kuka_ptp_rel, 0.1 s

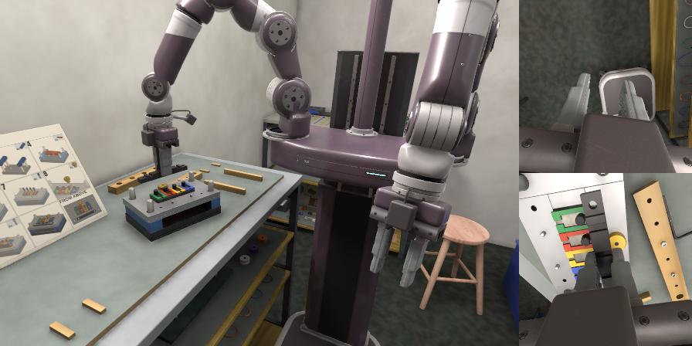R joints 54 15 29 107 -2 29 -36, 257 -468 145, -1 -1 -100, -29 -96 1, 18. L joints -7 18 21 117 10 12 -21, 424 134 149, 21 -6 -98, -32 -95 -1, 36. Torso joints 784. Base. Camera 880 113 462, -84 -39 -36, -43 90 3

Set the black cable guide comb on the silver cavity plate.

R: PTP_REL {A1 -3.74, A2 -0.85, A3 1.48, A4 2.02, A5 -0.01, A6 -2.64, A7 4.44}
R: GRIP(12.6)
